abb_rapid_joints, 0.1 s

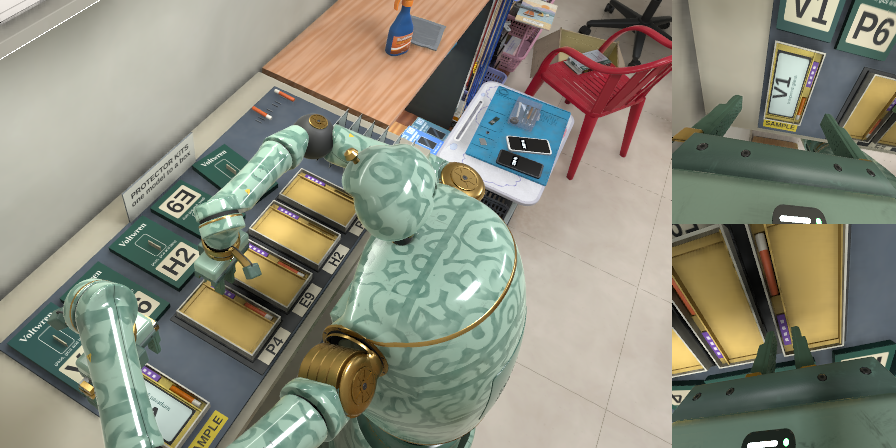R joints 119 -10 -87 82 -117 113 55, 450 132 885, 0 1 -100, -1 100 1, 22. L joints 165 78 -120 114 164 -139 90, 432 402 978, -1 1 -100, 0 -100 -1, 110. Torso joints 145. Base. Camera 31 617 1898, 24 -58 -78, -86 -50 11
T_ROB_R: MoveAbsJ [119.2,-10.1,-86.8,82.0,-117.2,112.9,54.8], vmax, fine, tool0;
T_ROB_R: g_MoveTo 21.8;
T_ROB_L: MoveAbsJ [164.6,77.6,-119.8,114.2,164.1,-139.4,90.4], vmax, fine, tool0;
T_ROB_L: g_MoveTo 110.0;
Set_torso [144.6];
Set_base [0.0,0.0,0.0];

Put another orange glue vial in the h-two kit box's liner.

T_ROB_R: MoveAbsJ [123.7,-10.4,-85.0,79.7,-114.6,115.9,51.9], vmax, fine, tool0;
T_ROB_L: MoveAbsJ [164.6,77.6,-119.8,114.1,164.0,-139.4,90.3], vmax, fine, tool0;
Set_base [0.2,0.2,0.0];
